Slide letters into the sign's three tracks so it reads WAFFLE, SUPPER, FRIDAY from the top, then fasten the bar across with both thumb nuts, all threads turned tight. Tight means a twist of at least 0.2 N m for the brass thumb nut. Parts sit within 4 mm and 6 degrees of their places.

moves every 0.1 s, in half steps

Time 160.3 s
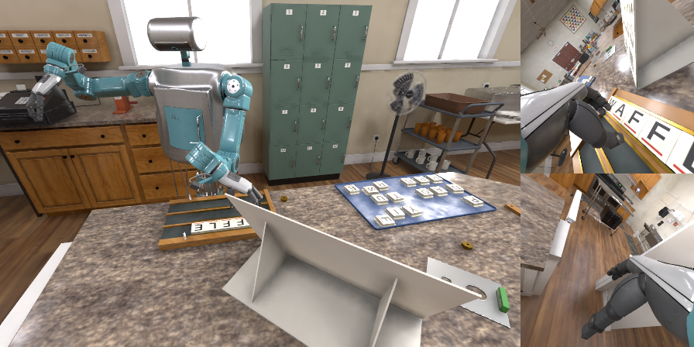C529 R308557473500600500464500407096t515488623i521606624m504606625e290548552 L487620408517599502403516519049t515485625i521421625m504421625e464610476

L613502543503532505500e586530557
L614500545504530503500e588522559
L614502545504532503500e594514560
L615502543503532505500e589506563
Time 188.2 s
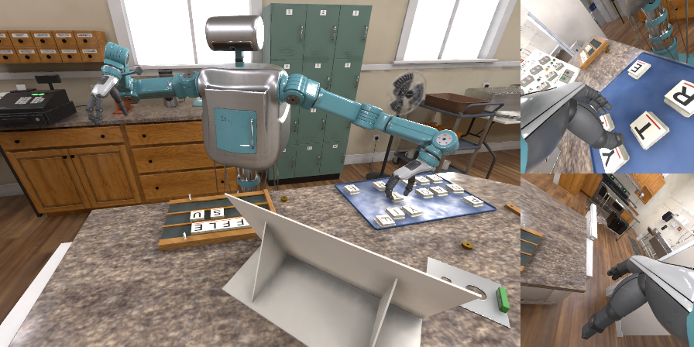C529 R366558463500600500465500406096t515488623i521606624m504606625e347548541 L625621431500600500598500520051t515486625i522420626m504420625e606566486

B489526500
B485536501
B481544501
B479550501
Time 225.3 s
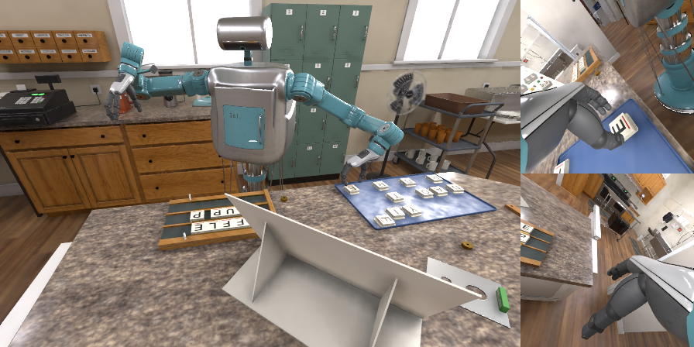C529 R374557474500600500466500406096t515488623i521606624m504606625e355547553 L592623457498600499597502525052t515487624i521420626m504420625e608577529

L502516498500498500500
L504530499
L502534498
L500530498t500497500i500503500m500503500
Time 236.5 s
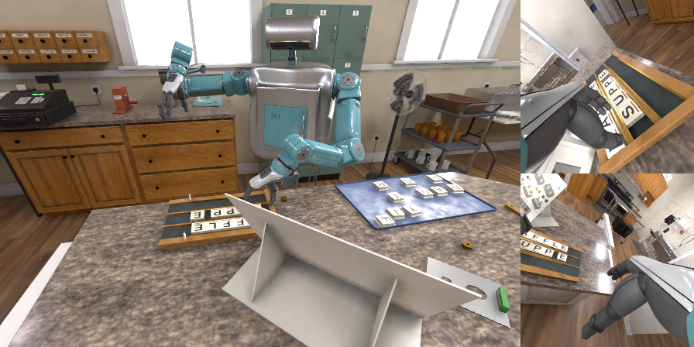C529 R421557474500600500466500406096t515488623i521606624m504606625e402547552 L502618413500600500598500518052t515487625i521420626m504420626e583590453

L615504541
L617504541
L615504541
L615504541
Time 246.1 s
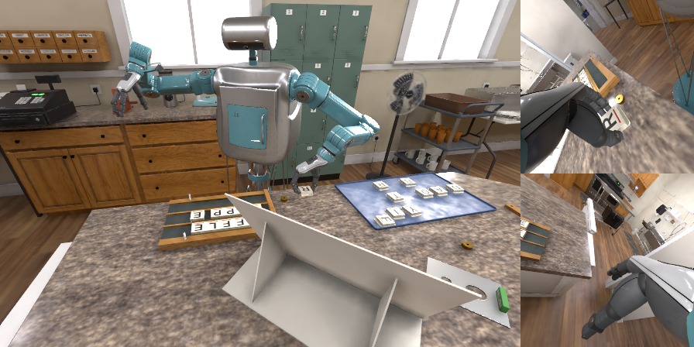C529 R375557485500600500458500409096t515488623i521606624m504606625e362547565 L537620438501600495599500512040t515482625i521427626m504427625e609581492

L380500464498498502500e450522399
L382498464496498501500e423548412
L380498466t500489499i500507499m501504499e403560423
L380500464498498502500t500488498e392556432
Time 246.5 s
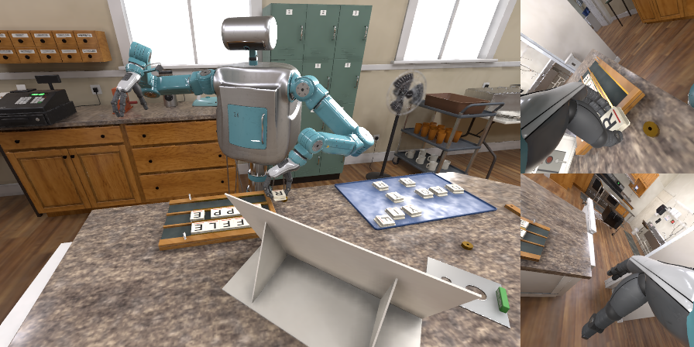C529 R375557485500600500458500409096t515488623i521606624m504606625e362547565 L512620431501600493599500513040t515482624i521427626m504427625e594589472

L378500464496498501500t500487498m500505499e386546441
L380500466496498501500t501488498e383534446
L380500466m500504499
L380500464498498502500t501490499
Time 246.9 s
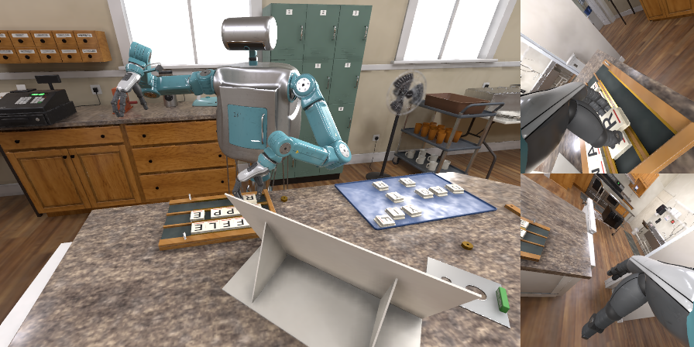C529 R375557485500600500458500409096t515488623i521606624m504606625e362548565 L486620424500600492599501514040t515482624i521427626m504427626e569597460

L380500464i500506499
L380500466496498499500
L380500466t501491499
L380502466496498501500i499505499m500503499
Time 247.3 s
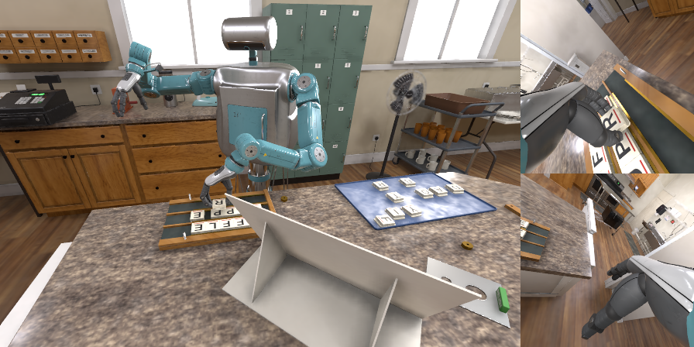C529 R375557485500600500458500409096t515488623i521606624m504606625e362547565 L460620417501600490599501516040t515482625i521427626m505427626e544595453

L380502464t500492499
L380502464i500504499
L386500467496498501500
L409500475i500505499
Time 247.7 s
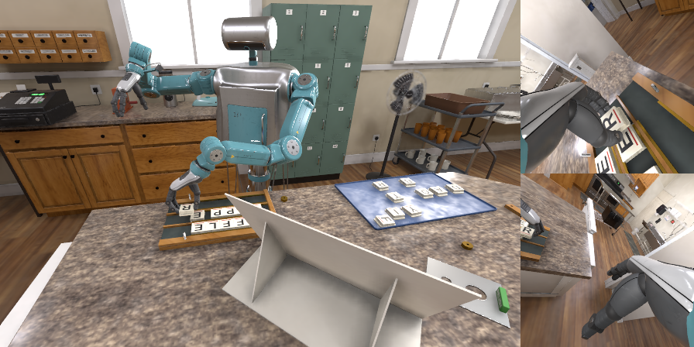C529 R375557485500600500458500409096t515488623i521606624m504606625e362547565 L437620410500599490599502516040t515482625i521427625m504427625e519585451

L436502481t501490498i500506499m500504499
L467502489t501489498
hold
Lt501488498i499507499
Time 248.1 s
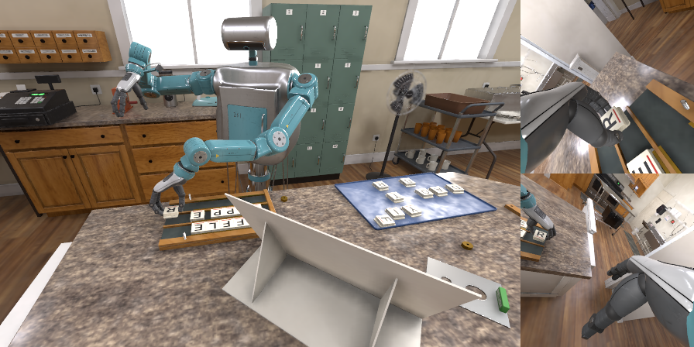C529 R375557485500600500458500409096t515488623i521606624m504606625e362547565 L426620407500599488599502517040t515482624i521427625m504427625e510579452

Li499508499m500505499
hold
hold
Li500507498m500504499
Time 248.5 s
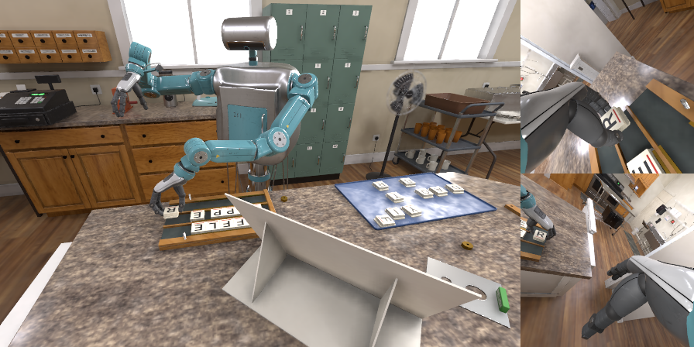C529 R375557485500600500458500409096t515488623i521606624m504606625e362547565 L426620407500599488599502517039t516481624i520427626m504427625e510579452

Lt500489499
Lt500490499i500506499
Lt500489498
L500502500
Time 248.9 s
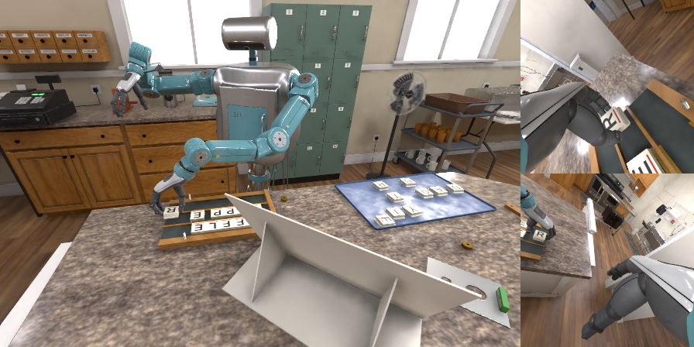C529 R375557485500600500458500409096t515488623i521606624m504606625e362547565 L426620407500599488599502517040t515482625i521427625m504427625e510579452

L502514498502502498500e503490492
L504528499503504496500t500490499e502486490
L507528497e503492492
L504522501500500498500e505500497
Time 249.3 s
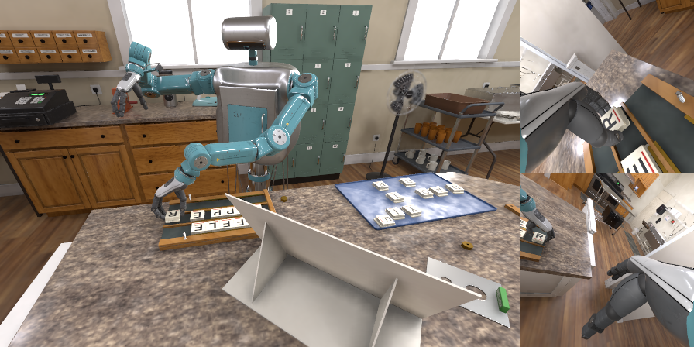C529 R375557485500600500458500409096t515488623i521606624m504606625e362547565 L426624407501599489599500515040t515482625i521427625m504427625e511577451

L503514507e509504497
L502508512502500500500e511506498
L507506509512500502500t500491498i500505499m500503499
L512508502522500504500
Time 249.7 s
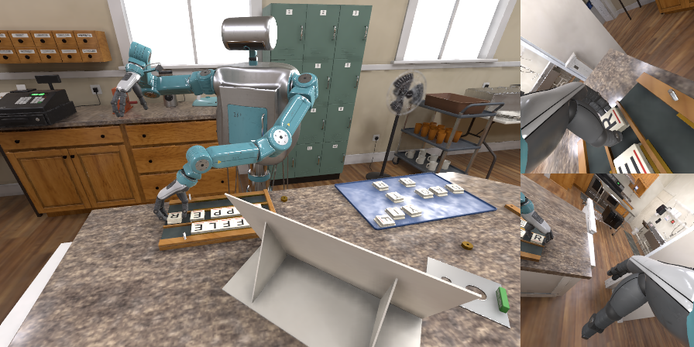C529 R375557485500600500458500409096t515488623i521606624m504606625e362547565 L427626408501600490599500516040t514482625i520427625m504427625e512578450

L520508499518500503500t502492499
L528506503510500502500t502494499i500504499m500503499
L534504504t500498500i500501500m500501500
L538502504t499500500i500499500m500499500
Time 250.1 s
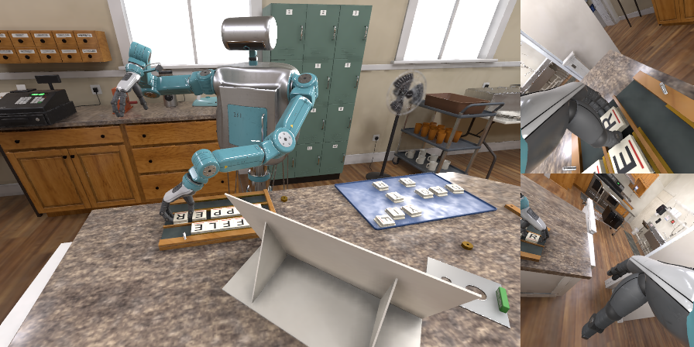C529 R375557485500600500458500409096t515488623i521606624m504606625e362547565 L433628409499600501599500516041t515482624i520427625m504427625e517580449

L538498504t500501500i500499500m500498500
L534496506499496496500t500502500i500498500m500498500
L524494504500496486500t500503500i500498500m500498500
L516492503504498474500t500505500i500496500m500496500
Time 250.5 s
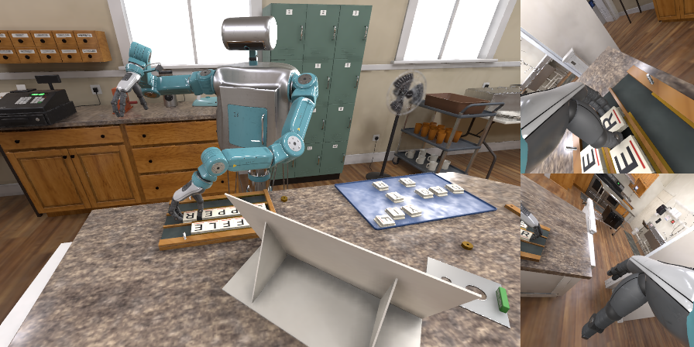C529 R375557485500600500458500409096t515488623i521606624m504606625e362547565 L440627410504600500598496518045t514484624i520424625m504424626e523582448

L512490502507500471500t500503500i500496500m500496500
L514490502507500473500
L520494503503500482500
L524498504
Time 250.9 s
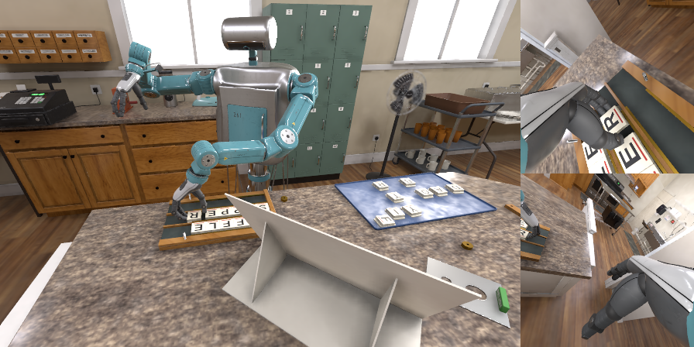C529 R375557485500600500458500409096t515488623i521606624m504606625e362547565 L444625410522597504596478517051t514487624i521420625m504420626e518576446

L523502506t501499500
L520500503
L512498502
L506500501
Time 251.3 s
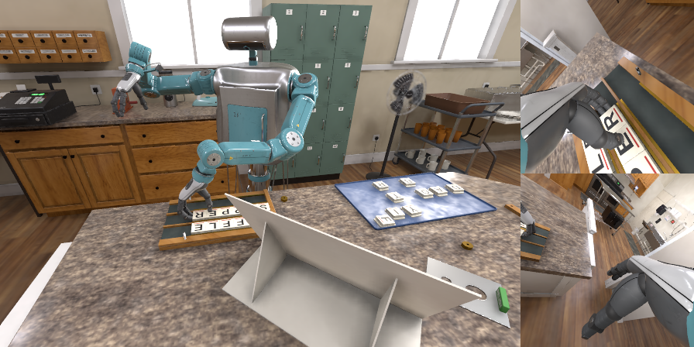C529 R375557485500600500458500409096t515488623i521606624m504606625e362547565 L448625411522597504596477517052t515486624i521420625m504419626e523579446

Li501501500m500501500
Li501502500
Lm500502499
hold
L502498500t500501500
L502488500
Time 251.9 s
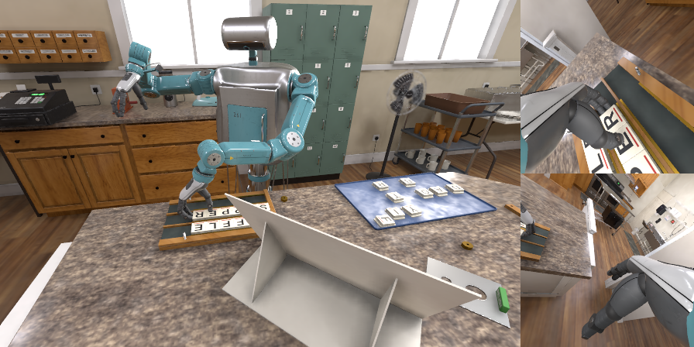C529 R375557485500600500458500409096t515488623i521606624m504606625e362547565 L448625411522597504596477517052t515486624i521419625m504419625e523579446

L504476499500498500500
L520462489496484499500
L538454478492466501500
L562454466489454502500i500499500m500500501
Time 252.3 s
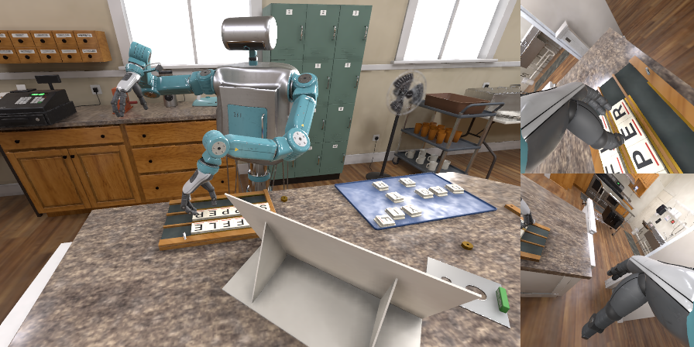C529 R375557485500600500458500409096t515488623i521606624m504606625e362547565 L454616408521598504592479534051t515487624i521421625m504421625e527578444

L584456457488450502500m500499501
L597454453490452500500m500499500e580496485
L603450454492456501500
L604448456491462503500
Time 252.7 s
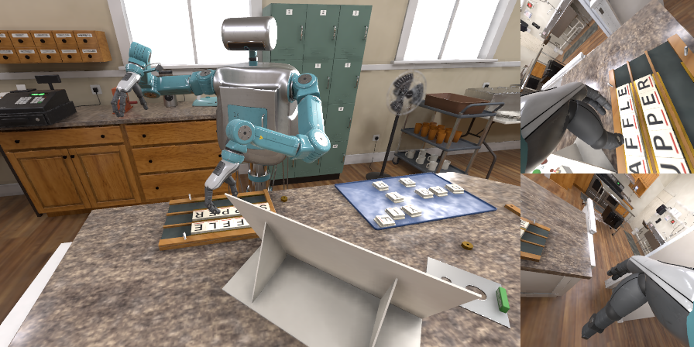C529 R375557485500600500458500409096t515488623i521606624m504606625e362548565 L472607399519598503577483562052t515487624i522420625m504420625e544578441

L607450463493466503500
L611456468493468503500
L610464469493468503500
L614486472496468501500
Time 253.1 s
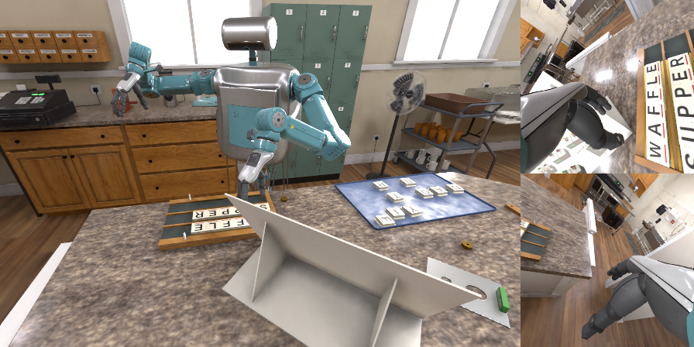C529 R375557485500600500458500409096t515488623i521606624m504606625e362548565 L495598391515599502559490580052t515487624i522420625m504420625e561576441

L619504477495470503500
L620520485495472503500
L621526490495472503500
L620530495495472503500
